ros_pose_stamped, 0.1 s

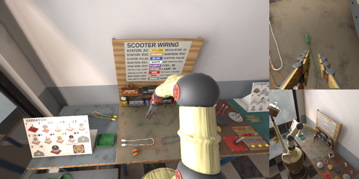R 543 -89 118, 9 18 -98, 91 -42 0, 23. Base. Camera 59 167 864, 73 -21 -65, -27 -96 0
pose: {position: {x: 0.5428, y: -0.0886, z: 0.1181}, orientation: {x: -0.837, y: -0.537, z: -0.086, w: 0.054}}
gripper: {position: 0.0234}
base: {forward: 0.0000, left: 0.0000, turn_left: 0.000}

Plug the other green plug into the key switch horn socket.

pose: {position: {x: 0.5424, y: -0.0525, z: 0.1155}, orientation: {x: -0.795, y: -0.598, z: -0.084, w: 0.063}}
base: {forward: 0.0002, left: -0.0001, turn_left: 0.000}
